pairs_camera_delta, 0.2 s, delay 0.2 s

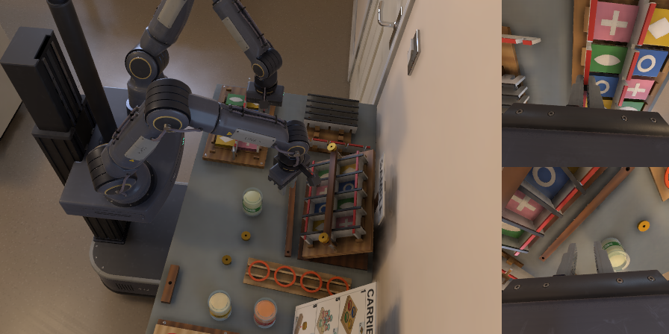R 99 56 1301, -2 55 83, -72 57 -39, 26. L 42 -170 1511, -1 55 83, -99 -14 8, 5. Base. Camera 1245, 1 -55 -83

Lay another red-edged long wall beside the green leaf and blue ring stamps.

R: position x=+0 y=+0 z=+0 | L: position x=+0 y=+3 z=+6 rotation rx=+0.0 ry=+0.2 rz=+0.1 grip=-5 | base forward=+0 left=+0 turn_left=+0.0
